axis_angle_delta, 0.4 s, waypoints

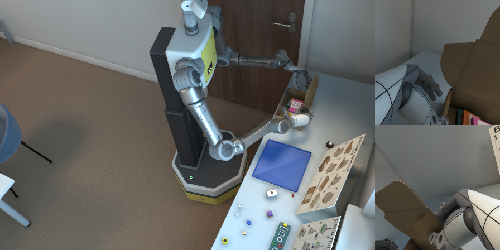R 621 15 938, 1 91 -42, 100 -1 0, 9, tips 16 37 133, 25 63 134, 7 62 135, -12 61 132. L 591 238 867, 27 -66 -70, -91 -41 4, 39, tips 14 -23 134, 25 -79 135, 7 -78 135, -11 -79 131. Base. Camera 620 -1324 2587, -29 54 -79, 94 29 -15

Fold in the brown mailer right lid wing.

right position: -0.2 -2.3 0.1; rotation: -0.04 0.06 1.00 3.1; gripper: 1.1; thumb: 0.0 0.0 -0.1; index: -0.1 0.2 0.0; middle: -0.1 0.3 -0.2; ring: 0.0 0.3 -0.1
left position: -0.1 0.0 -1.2; rotation: 0.87 -0.47 -0.14 1.3; gripper: 4.1; thumb: 0.0 0.2 0.0; index: 0.0 0.0 0.0; middle: 0.0 0.0 0.1; ring: 0.0 0.0 0.0
base: 0.0 0.0 0.0
